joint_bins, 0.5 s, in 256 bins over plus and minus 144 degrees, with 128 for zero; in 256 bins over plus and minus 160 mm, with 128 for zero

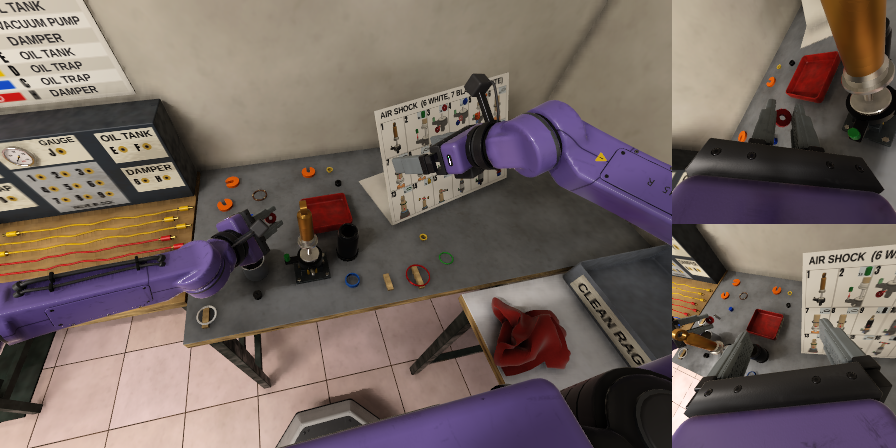R joints 86 89 105 130 65 57 7, 517 -266 288, 71 34 -62, 43 -90 0, 94. L joints 87 49 70 120 -7 41 24, 546 34 139, 72 -55 -41, -63 -29 -72, 24. Torso joints 762. Base. Camera 123 -16 650, 59 -13 -80, -22 -98 0

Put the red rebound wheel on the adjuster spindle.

128 128 128 128 128 128 128 255 116 132 123 133 91 129 119 39 128 128 128 128
